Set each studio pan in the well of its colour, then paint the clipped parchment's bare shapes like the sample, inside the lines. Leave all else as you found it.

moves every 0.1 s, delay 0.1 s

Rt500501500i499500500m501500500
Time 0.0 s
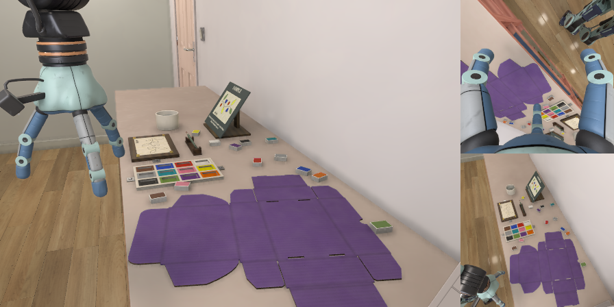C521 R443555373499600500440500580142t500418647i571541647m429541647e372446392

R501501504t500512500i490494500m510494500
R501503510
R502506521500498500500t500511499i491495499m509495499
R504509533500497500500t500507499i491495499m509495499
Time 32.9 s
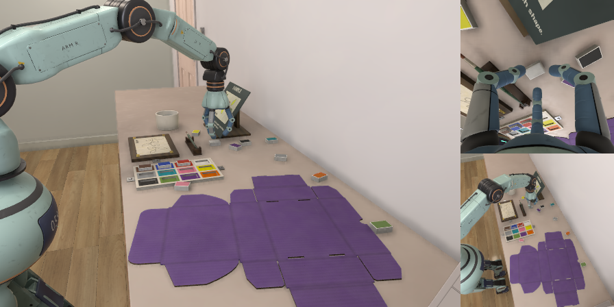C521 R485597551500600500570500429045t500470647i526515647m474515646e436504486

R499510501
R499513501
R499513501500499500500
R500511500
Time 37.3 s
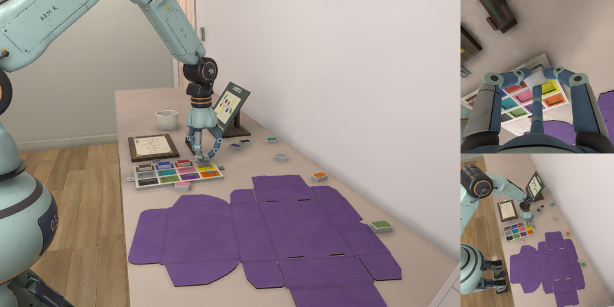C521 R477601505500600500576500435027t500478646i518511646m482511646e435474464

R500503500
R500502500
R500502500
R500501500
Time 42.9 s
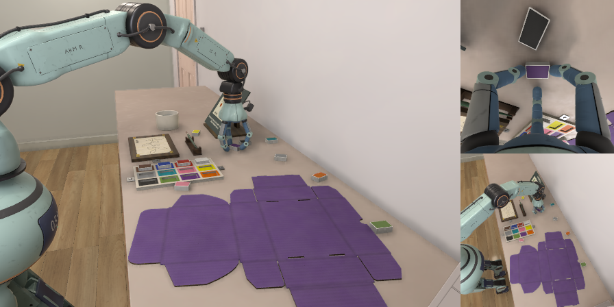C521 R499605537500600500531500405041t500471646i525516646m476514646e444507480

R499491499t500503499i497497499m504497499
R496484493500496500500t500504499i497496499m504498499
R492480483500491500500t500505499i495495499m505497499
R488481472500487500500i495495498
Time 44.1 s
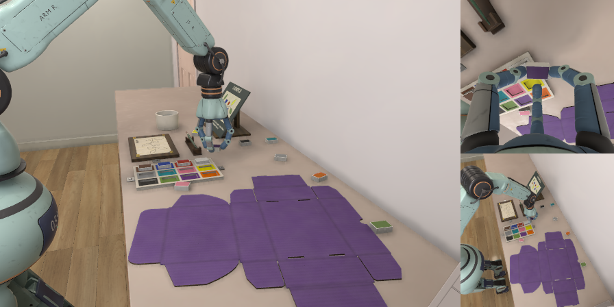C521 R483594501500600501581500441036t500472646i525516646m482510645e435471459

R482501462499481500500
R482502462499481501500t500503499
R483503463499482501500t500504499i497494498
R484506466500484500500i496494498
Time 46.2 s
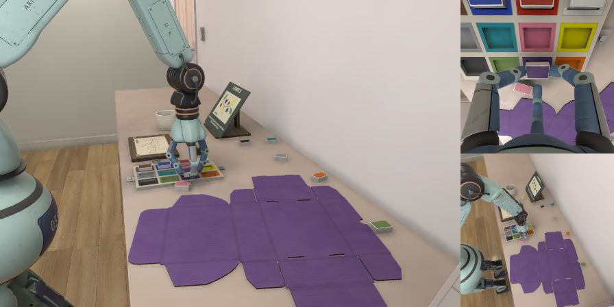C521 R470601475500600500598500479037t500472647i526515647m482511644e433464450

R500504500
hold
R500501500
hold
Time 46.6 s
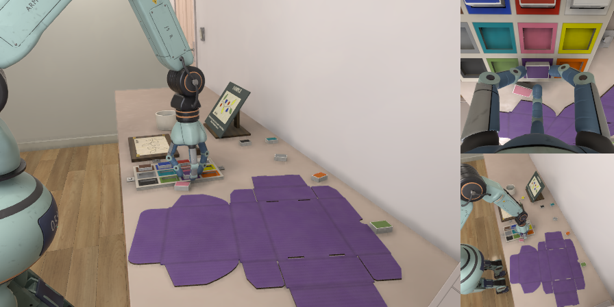C521 R470603475500600500598500479037t500472647i526515647m482511644e434465450

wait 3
Rt500502499i498498499
Rt500499500i499500500
Rt500498500i502501500m498501500
Rt500496500i504502500m496502500
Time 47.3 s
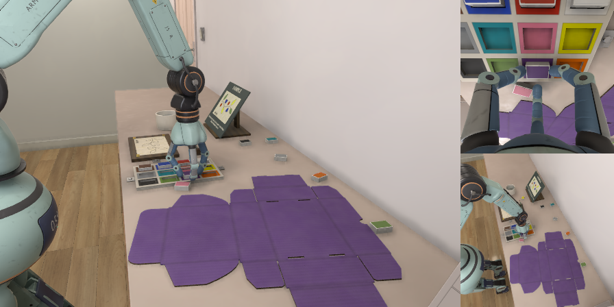C521 R470603475500600500598500479038t500470647i526516647m481511644e434465450

hold
Ri502501500m495503501
Rt500499500m494503501
Ri500499500m494503502
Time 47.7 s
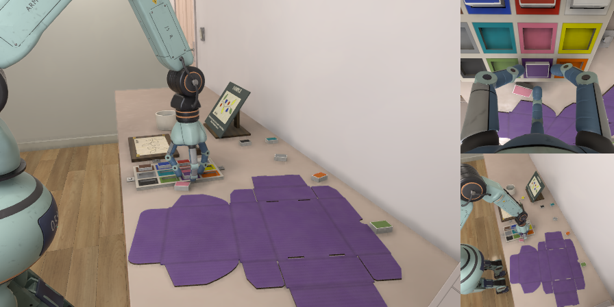C521 R470603475500600500598500479047t500467647i529517647m476514645e434465450

hold
hold
R500494500t500498500i501501500m497502500
R502488500
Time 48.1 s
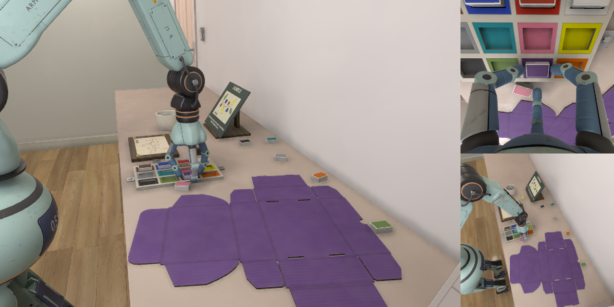C521 R470602475500600500598500479050t500467647i529517647m472516646e433464450

R513482500501500500500t500498500
R526480501501501499500
R539483501502503497500
R546489501502504497500
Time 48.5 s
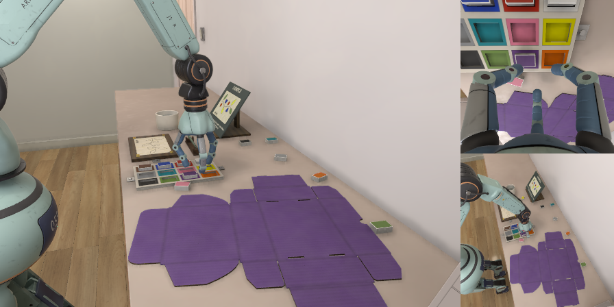C521 R480594476502600502597498477054t500465647i530517647m470517646e433463447

R550493501503503497500
R551496501503503496500
R551497501503504496500
R551498502503504496500
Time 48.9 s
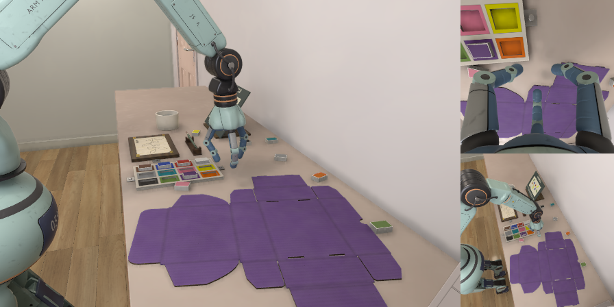C521 R502592476507600506596495472054t500465647i530518647m470518646e441469446

R551500502503503496500
R551500501503503496500
R550500501503503496500
R550501501503503496500
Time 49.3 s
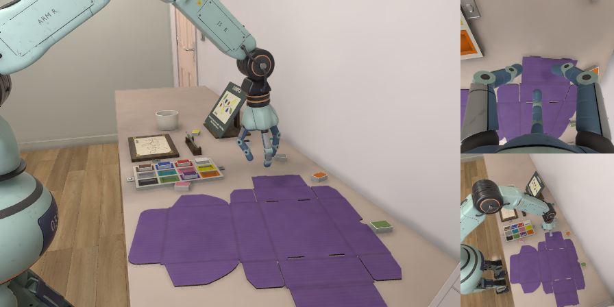C521 R525591477512599509594492467054t500465647i530518647m470518646e450480445

R550502502503504496500
R550502501503504496500
R549503501503503496500
R546504502503503497500
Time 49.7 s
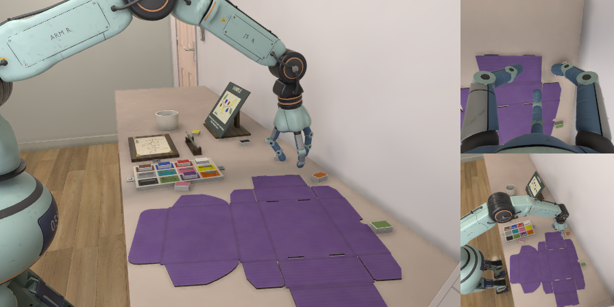C521 R547592478517598513592489462054t500465647i530518647m470518646e460497445

R538505502502502497500
R530507501502501498500
R518507501501501498500
R508507500
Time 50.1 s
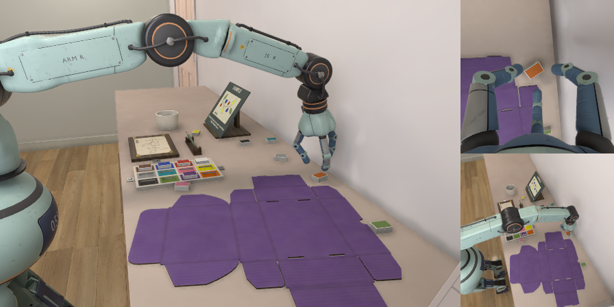C521 R560596478519597515591488459054t500465647i530518647m470518646e466517444

R503504501
hold
R501500500
hold
hold
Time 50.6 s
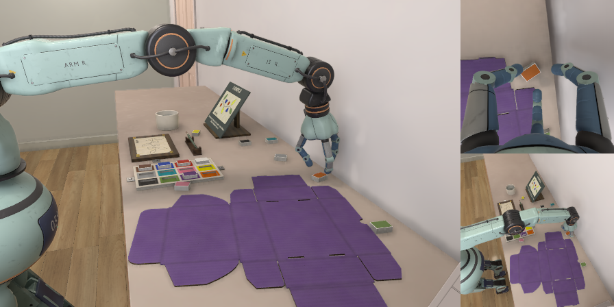C521 R561597478520597515590487459054t500465647i530518647m470518646e466519444

hold
R501505502t500502500i498499500m501499500
R501511503500499500500t500505499i494496498m505497499
R501514503t500501500i499499500m501499500
R501514502500499500500t500504499i495497499m505497499
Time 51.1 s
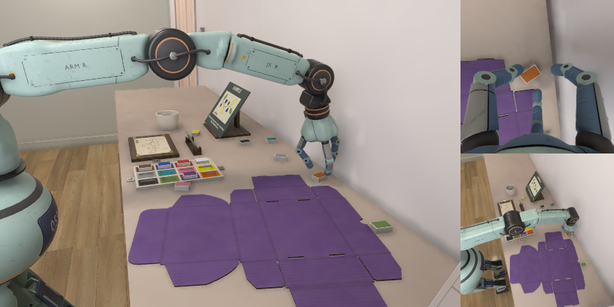C521 R561600479520597515591487460048t500468646i527516646m472516646e467523445

R501511501t500502501i500500501m501499501
R500507500t500503499i497498499m503498499
R500503500t500499501i501501501m499501501
Rt500499500
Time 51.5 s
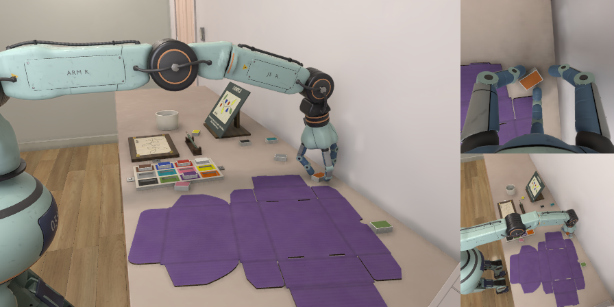C521 R561604479520597515591488461043t500470646i525515646m474515646e467526445

Ri501501501m499501501
hold
Rt500506500i495497500m505497500
Rt500511500m509495500
Rt500507500i495497500m504497500
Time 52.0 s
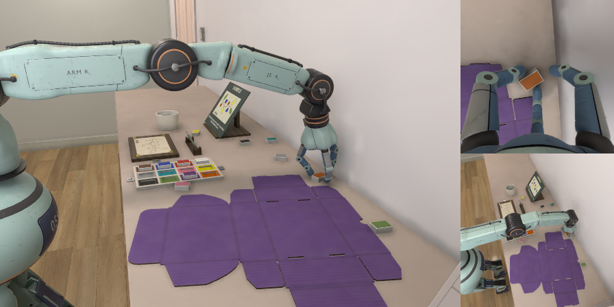C521 R561604479520597515591487460041t500472647i525514647m475514647e467526445

Rt500505500i495497500m505497500
Rt500501499i498499499m502499499
Rt500504498i495497497m506496497
R500499500t500505498i495497497m506496497
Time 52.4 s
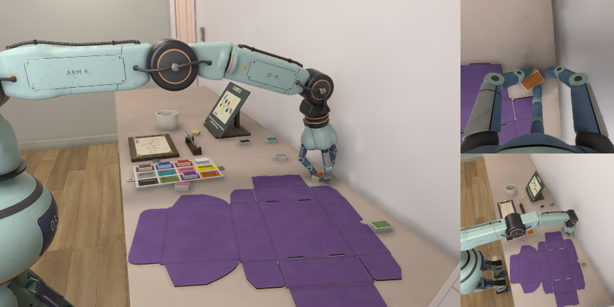C521 R561604479520597515591487460029t500478646i520511646m480512647e467526445

R500495500
R498489500
R489483501500502500500m504495498
R478480502500504500500m504494498
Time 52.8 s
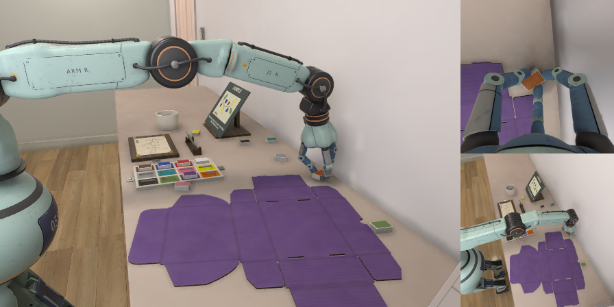C521 R560601479520597515591487460024t500479646i515509644m482513646e466518445

R465482502500505500500
R455487502500506501500
R450491502500507501500
R449496502500507501500
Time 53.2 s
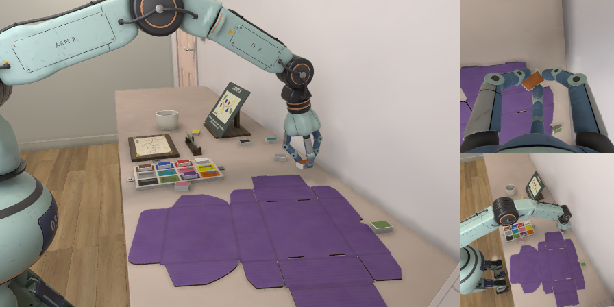C521 R544593480522597513587487453024t500479646i515509644m482512646e456490446

R449498502499507501500
R448500503499507502500
R449501503500506502500
R450501503500506501500m503494498
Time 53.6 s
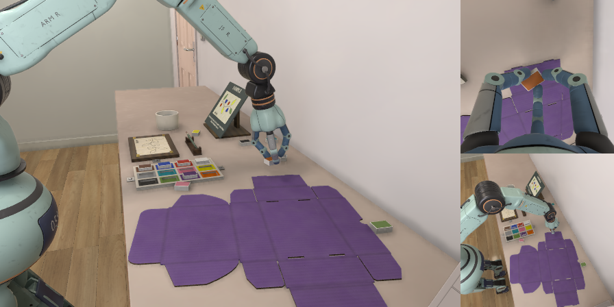C521 R522593481522597511582487444024t500479646i515509644m482512646e445475447

R450501503500507501500
R450502503500507501500
R451504503500507500500
R455506502500506500500
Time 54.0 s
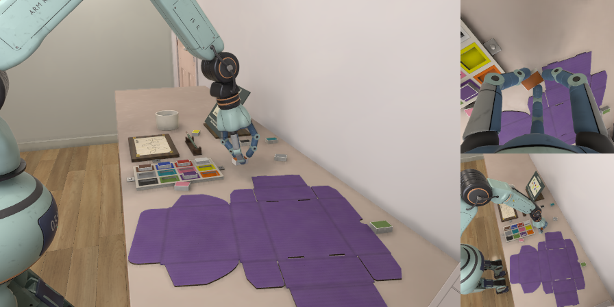C521 R500593482523597509576488436024t500479646i515509644m481512646e436465448

R463507502500504501500
R472509502500503501500
R484509501
R494508500
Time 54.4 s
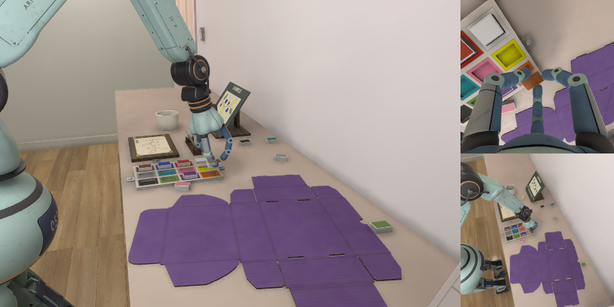C521 R486596483524597508572488432024t500479646i515509644m481512646e432463450

R499506500
hold
hold
R500500500t500505498m503494498
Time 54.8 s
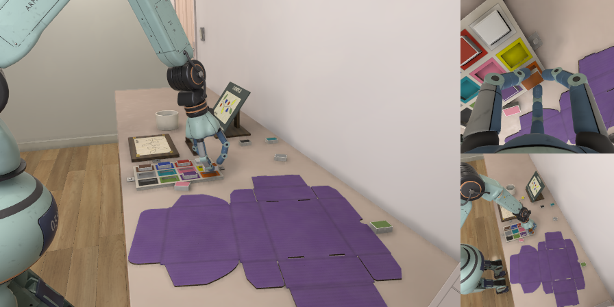C521 R485598483524597508572488431024t500479646i515509644m481512646e433464451

hold
hold
R499504500
R499508500
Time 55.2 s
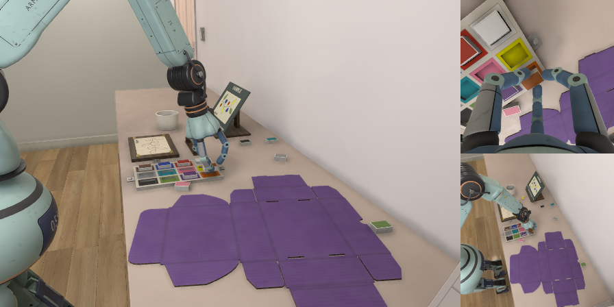C521 R485599483524597508572488431025t500479646i515509644m481511646e433464451

R499508500
R500505500
R500503499
R500502500
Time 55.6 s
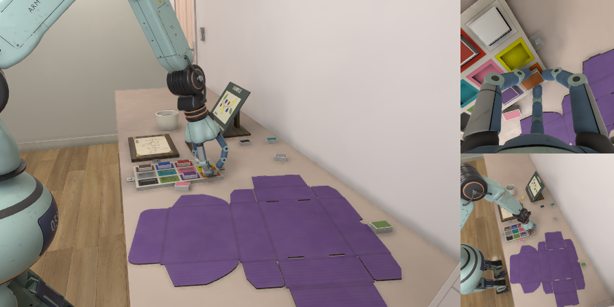C521 R485602483524597508572488431025t500479646i515509644m481511646e434466452

R500502500
hold
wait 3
Rt500502499m501497499
Rt500499500m501500500
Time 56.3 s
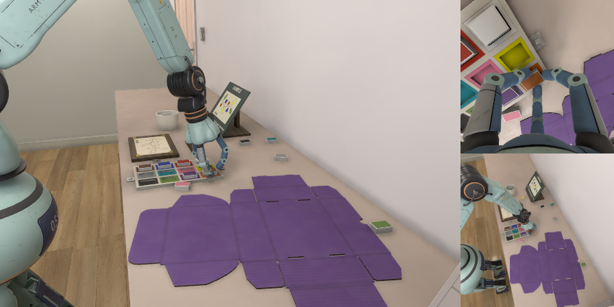C521 R485602483524597508572488431025t500479646i515509644m481511646e434466452

Rt500498500i502501500m498501500
Rt500497500i503502500m497502500
Rm497501500
Rt500498500
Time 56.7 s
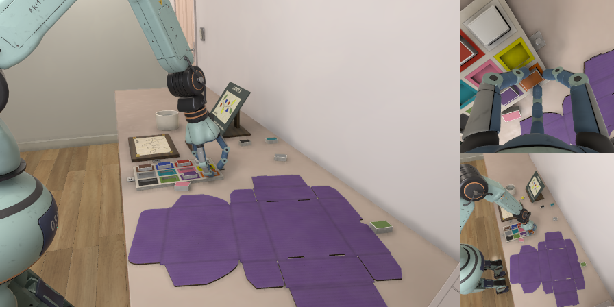C521 R485602483524597508572488431031t500476646i517510644m478513646e434466452

Rt500498500i503502501
Ri504502502
hold
hold
R500494500t500496500i505503501m496502500
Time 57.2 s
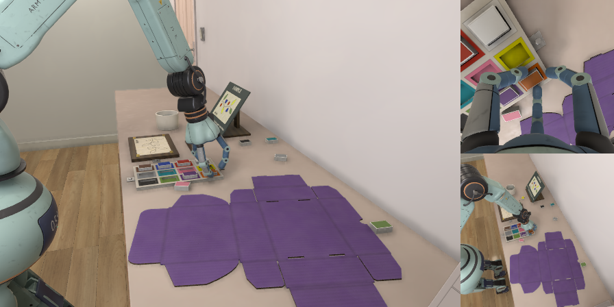C521 R485602483524597508572488431035t500474646i521512646m478513646e434466452

R502487498
R511482491
R523480483500501499500
R532484476500502498500
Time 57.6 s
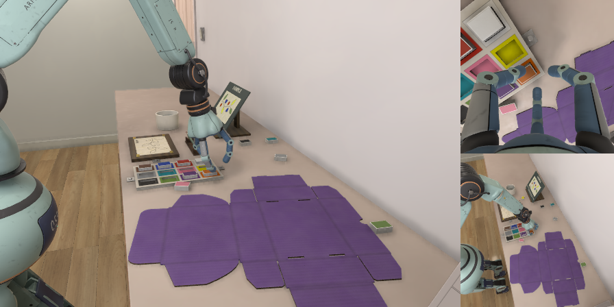C521 R490595480524597508571488431044t500470646i525515646m474515646e433463448

R539489470
R541494469500501498500
R542496468500501498500
R542498468500501498500i501500500
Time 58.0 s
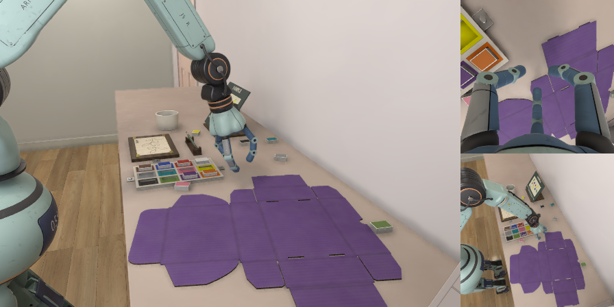C521 R507592466527596508570486430044t500470646i526515646m474515646e438465441

R541499469500502497500
R541499469
R542500468500501497500
R541500469501501497500
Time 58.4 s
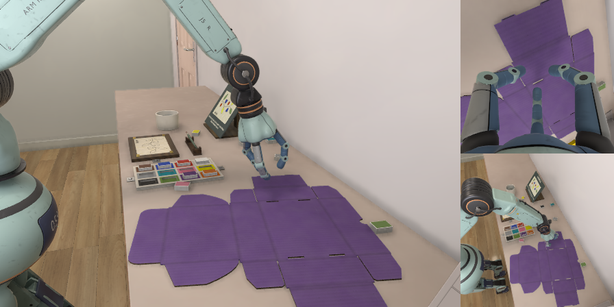C521 R526591453530595507568484428044t500470646i526515646m474515646e446471435

R540500469501502498500
R541500469500502498500
R541500469500501497500
R542500469500501497500
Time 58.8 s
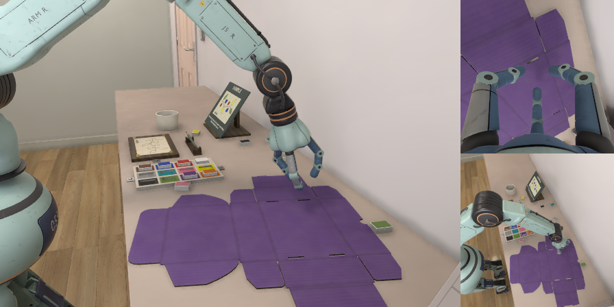C521 R544591439532594508566483427044t500470646i526515646m474515646e454480428

R541500469500501497500
R541501469500501497500
R541502468500502497500
R541503469
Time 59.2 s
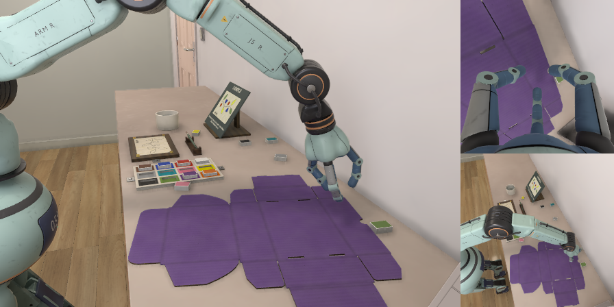C521 R562592426536593507564482425044t500470646i526515646m474515646e462493421

R538504472501501498500
R533506475
R525506482500501498500
R516507489
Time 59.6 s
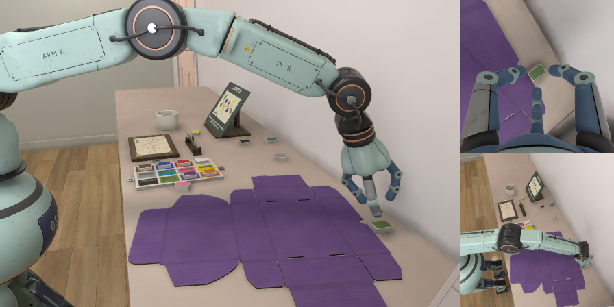C521 R576594415537593508563481424045t500470646i526515646m474515646e469513415

R507506496
R503504499500500499500
R501502499
hold
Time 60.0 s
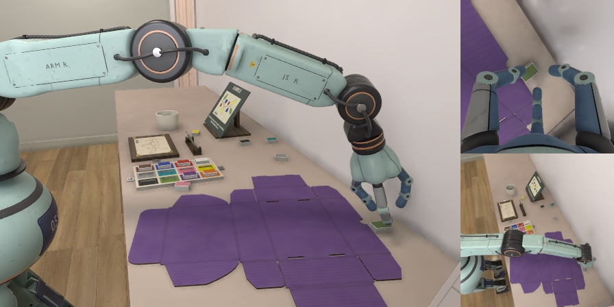C521 R578596414538592507562481424045t500470646i526515646m474515646e470517414

hold
hold
R502505502
R503511503500499500500
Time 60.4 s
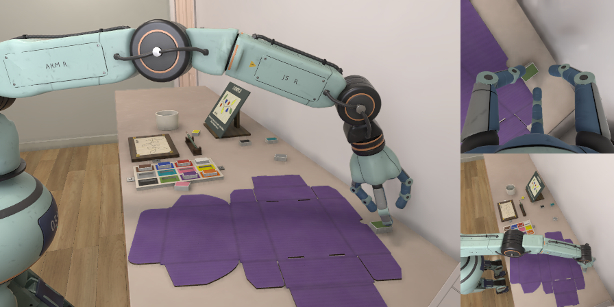C521 R578597414538592507562480424045t500470646i526515646m474515646e470518414

R502515503
R502514502
R501511501
R500508501
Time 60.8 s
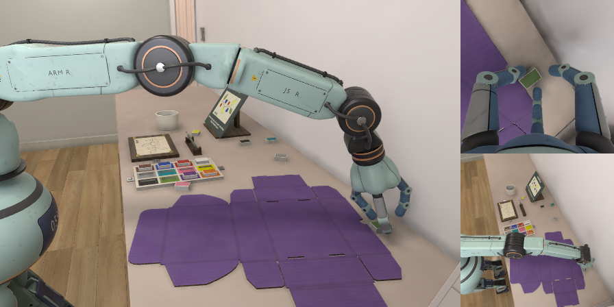C521 R578603415538592508563481425045t500470646i526515646m474515646e470524414

hold
R500501500
hold
hold
Rt500505500i495498500m505497500
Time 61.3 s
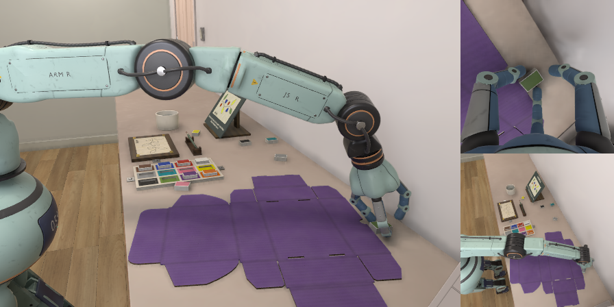C521 R578604415538592508563481425045t500470646i526515646m474515646e471525414

Rt500501500i498499500m502499500
Rt500504499i494497498m506496498
Rt500504500i496498500m504498500
Rt500504501
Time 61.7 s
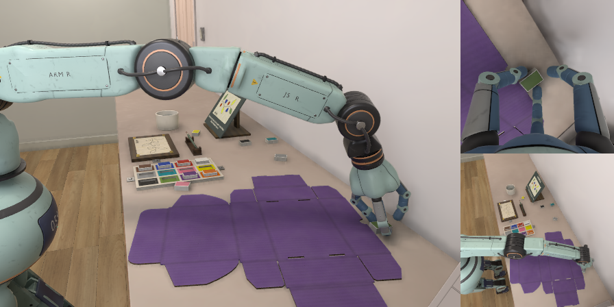C521 R578604415538592508563481425034t500474646i522512645m479512645e471525414

Rt500503501i498499501m502499501
Rt500504500i497498500m503498500
Rt500503499i496498499m504497499
R500499500t500505498i494496497m506496497
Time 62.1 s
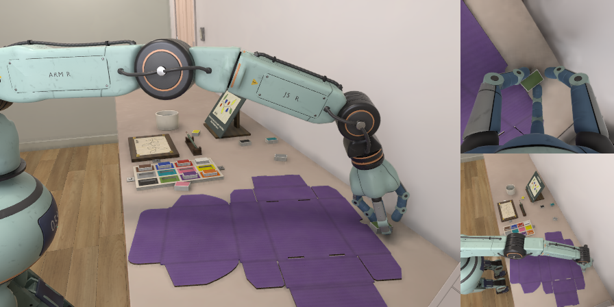C521 R578604415538592508563481425028t500477647i518511646m481512647e471525414

R500494500
R500487500t500505498i496498498m506495497
R500479500i498499500
R500475500m504495498
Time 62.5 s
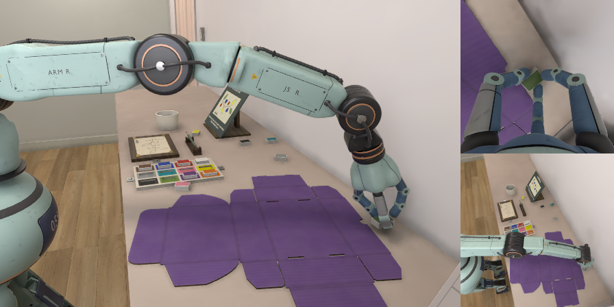C521 R579599415538592508563481425023t500478646i514508644m483512646e470521414

R500478500
R499487500
R500493500
hold
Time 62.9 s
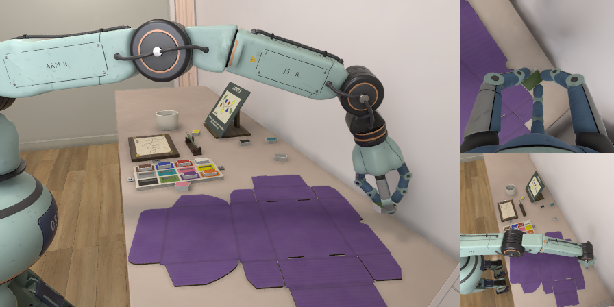C521 R578592415538592508563481425023t500478646i513508644m483512646e470517414

Rm503494499
hold
hold
B500502500
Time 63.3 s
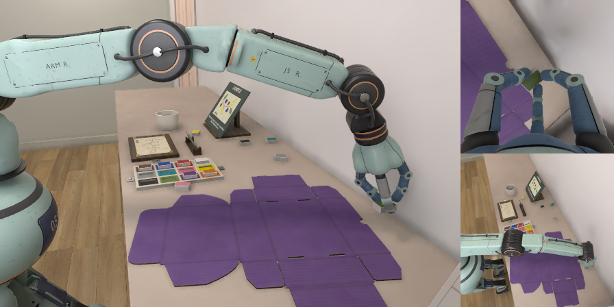C521 R579592415538592508563481425023t500478646i513508644m482512647e470517414

B500505500
B500509500
B500513500
Rm504494497 B500517500
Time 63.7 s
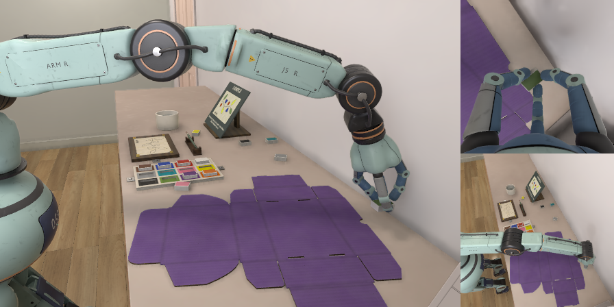C521 R578592418538592508563481425023t500478646i513508644m482512647e469517418

B500520500
B500523500
B500526500
B500529500
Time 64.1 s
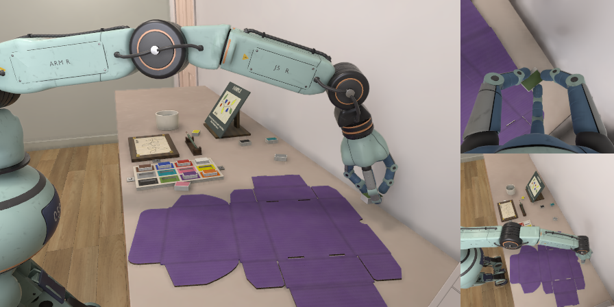C521 R575592427538592508563481425023t500478646i513508644m482511646e466517427

B500531500
B500533501
B500535501
B500536500
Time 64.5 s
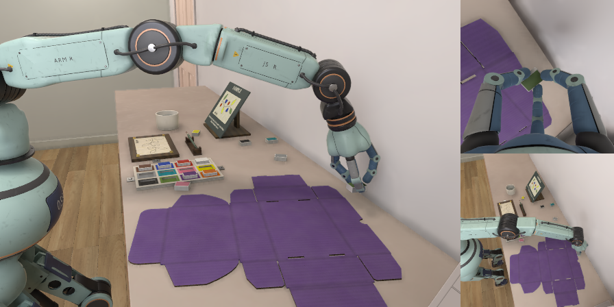C521 R571592442538592508563481425023t500478646i513508644m482511646e462517441

B501537500
B501538500
B500539500
B500538500
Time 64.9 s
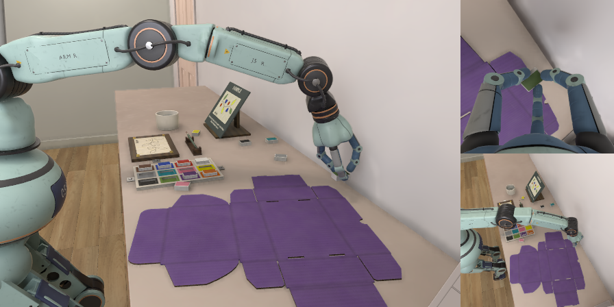C521 R566592458538592508563481425023t500478646i513508644m482511646e457517457

B500538500
B500538500
B500536500
B500535500
